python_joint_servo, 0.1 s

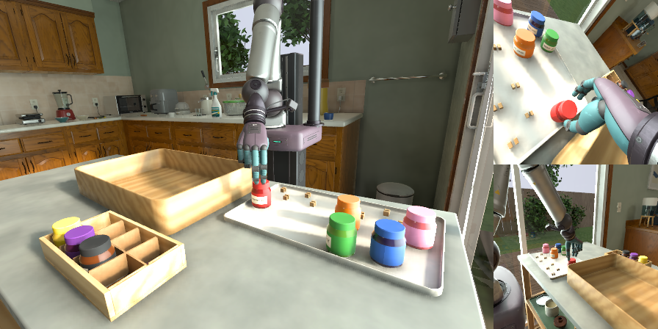R joints -31 25 -9 117 81 7 -83, 486 213 91, 0 0 -100, 87 48 0, 55, tips 15 12 124, 24 81 126, 6 82 125, -10 40 66, -21 39 59. Torso joints 661. Base. Camera 1013 546 298, -78 -56 -27, -57 82 -5
arm.servo_j([-0.546, 0.436, -0.159, 2.044, 1.411, 0.114, -1.455])
arm.gripper.move(0.055)
arm.move_thumb(0.015, 0.012, 0.124)
arm.move_index(0.024, 0.081, 0.126)
arm.move_middle(0.006, 0.082, 0.125)
arm.move_ring(-0.010, 0.040, 0.066)
arm.move_little(-0.021, 0.039, 0.059)
torso.move(0.661)
base.move(0.000, 0.000, 0.000)

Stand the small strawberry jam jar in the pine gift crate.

arm.servo_j([-0.522, 0.438, -0.135, 2.045, 1.446, 0.113, -1.499])
arm.move_thumb(0.016, 0.011, 0.124)
arm.move_index(0.023, 0.082, 0.126)
arm.move_middle(0.006, 0.081, 0.125)
